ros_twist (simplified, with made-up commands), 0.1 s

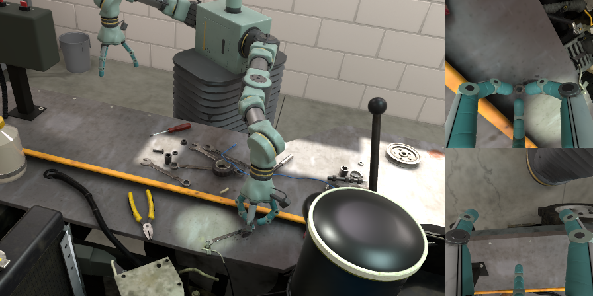R 507 -106 122, 0 0 -100, 0 100 0, 142, tips 0 -82 147, 71 41 147, -71 41 147. L 549 703 -7, 18 16 -97, 85 48 24, 24, tips 0 20 132, 17 -10 133, -17 -10 133. Camera 1146 1161 796, -56 -57 -60, -75 65 9

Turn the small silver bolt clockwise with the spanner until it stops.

right_twist: {linear: {x: 0.000, y: 0.000, z: 0.000}, angular: {x: 0.00, y: 0.00, z: 0.00}}
right_gripper: {position: 0.142}
right_thumb: {thumb_x: 0.000, thumb_y: 0.000, thumb_z: 0.000}
right_index: {index_x: 0.000, index_y: 0.000, index_z: 0.000}
right_middle: {middle_x: 0.000, middle_y: 0.000, middle_z: 0.000}
left_twist: {linear: {x: 0.011, y: 0.007, z: -0.030}, angular: {x: -0.15, y: -0.23, z: 0.17}}
left_gripper: {position: 0.024}
left_thumb: {thumb_x: 0.000, thumb_y: 0.000, thumb_z: 0.000}
left_index: {index_x: 0.000, index_y: 0.000, index_z: 0.000}
left_middle: {middle_x: 0.000, middle_y: 0.000, middle_z: 0.000}
